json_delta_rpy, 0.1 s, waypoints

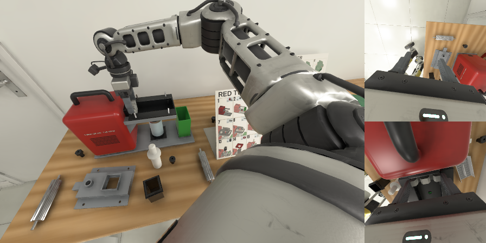R 524 -166 219, 1 1 -100, 86 -50 0, 73. L 380 301 358, 0 0 -100, 76 -65 0, 70. Base. Head -42 45. Camera 100 -54 511, 53 -47 -71, -67 -74 0

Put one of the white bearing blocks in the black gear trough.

{"right": {"position": {"x": 0.0, "y": 0.0, "z": -2.0}, "rotation": {"roll": 0.1, "pitch": 0.1, "yaw": 0.0}, "grip": 0.77}, "left": {"position": {"x": -0.1, "y": 0.5, "z": -0.3}, "rotation": {"roll": 0.1, "pitch": 0.1, "yaw": -0.1}}, "base": {"forward": 0.1, "left": 0.0, "turn_left": 0.0}, "head": {"pan": 0.6, "tilt": 0.0}}
